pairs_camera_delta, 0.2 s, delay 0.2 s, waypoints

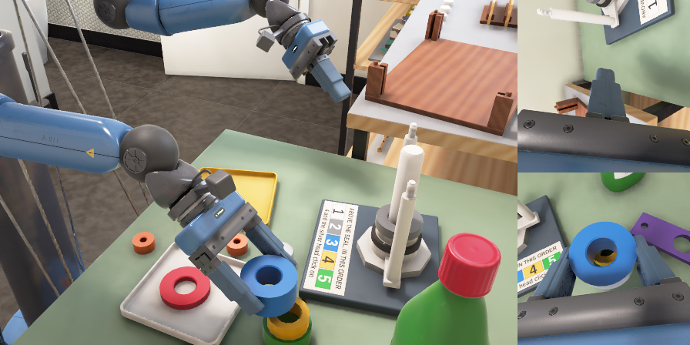R 12 140 644, 68 73 0, -54 50 -68, 71. L 141 -138 877, 55 82 -19, -36 43 82, 0. Base. Camera 1418, -1 -81 -58

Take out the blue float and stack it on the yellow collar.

R: position x=+24 y=+19 z=-6 grip=-4 | L: position x=+1 y=+0 z=+0 | base forward=+0 left=+0 turn_left=+0.0
